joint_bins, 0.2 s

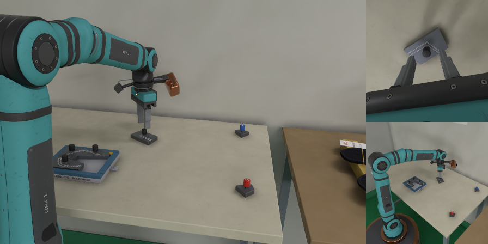R joints -3 1 107 0 72 42, 653 28 65, 0 0 -100, 63 77 0, 46. Camera -350 -476 535, 87 31 -38, 35 -94 3

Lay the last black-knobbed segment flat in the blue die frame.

128 129 130 128 125 128 107
